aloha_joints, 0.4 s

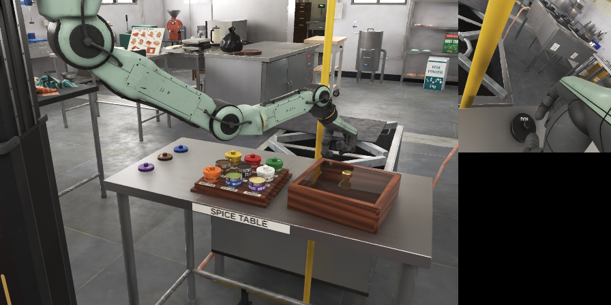R joints -27 51 50 -4 -65 7, 792 367 46, -1 -1 -100, 94 35 -1, 14, tips 22 33 129, 23 80 130, 8 52 89, -13 48 80. Torso joints 613. Base. Camera 331 -898 558, 7 93 -36, 100 -7 0
[-0.469, 0.882, 0.881, -0.074, -1.136, 0.122, 0.12, 0.022, 0.033, 0.129, 0.023, 0.080, 0.130, 0.008, 0.052, 0.089, -0.013, 0.048, 0.080, 0.613, 0.000, 0.000, 0.000]

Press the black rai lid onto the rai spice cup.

[-0.472, 0.943, 0.713, -0.089, -1.017, 0.148, 0.13, 0.022, 0.033, 0.128, 0.023, 0.080, 0.130, 0.008, 0.052, 0.089, -0.013, 0.048, 0.079, 0.613, 0.000, 0.000, 0.000]
